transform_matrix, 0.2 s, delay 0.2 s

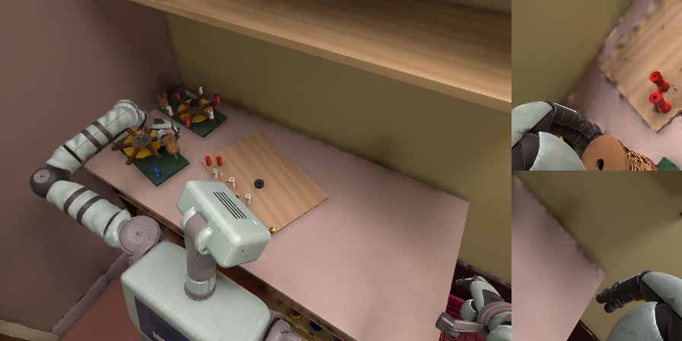R 324 -456 332, 0 0 -100, 100 0 0, 81, tips 13 -10 103, 18 89 104, 3 90 105. L 475 473 145, 0 0 -100, -94 33 0, 38, tips 12 -14 104, 21 -65 105, 6 -65 105. Base. Camera 25 -220 919, 51 35 -79, 53 -84 -3
right matrix: 0.000 1.000 -0.003 0.324 1.000 0.000 0.004 -0.456 0.004 -0.003 -1.000 0.332; gripper: 0.081; thumb: 0.013 -0.010 0.103; index: 0.018 0.089 0.104; middle: 0.003 0.090 0.105
left matrix: -0.330 -0.944 0.002 0.475 -0.944 0.330 0.001 0.473 -0.002 -0.001 -1.000 0.145; gripper: 0.038; thumb: 0.012 -0.014 0.104; index: 0.021 -0.065 0.105; middle: 0.006 -0.065 0.105
base: 0.000 0.000 0.000

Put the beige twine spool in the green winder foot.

right matrix: 0.000 1.000 -0.003 0.324 1.000 0.000 0.005 -0.456 0.005 -0.003 -1.000 0.332
left matrix: -0.331 -0.944 0.003 0.475 -0.944 0.331 0.002 0.474 -0.002 -0.002 -1.000 0.129; gripper: 0.024; thumb: 0.014 -0.026 0.102; index: 0.020 -0.057 0.104; middle: 0.005 -0.059 0.103
